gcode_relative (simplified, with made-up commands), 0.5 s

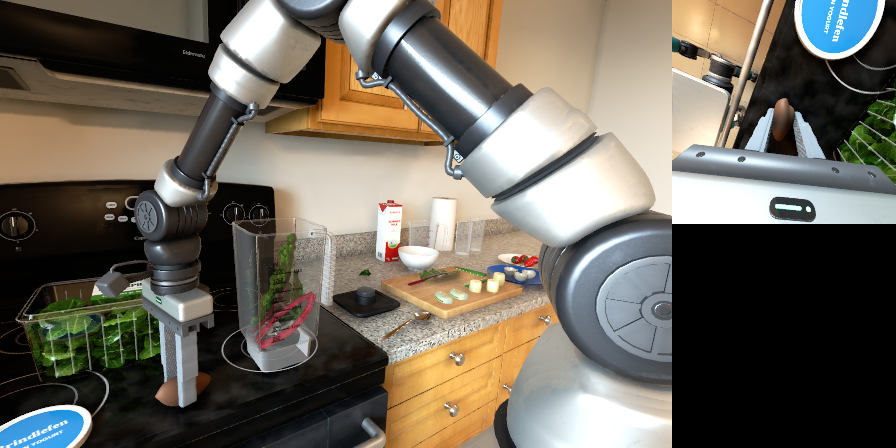R 456 261 18, 0 0 -100, 96 28 0, 36. Camera -67 331 372, 82 -54 -18, -55 -84 4

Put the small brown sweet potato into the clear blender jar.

G91 G1 X6.0 Y-10.1 Z84.3 A0.6 B-0.1 C-11.4 S25.9
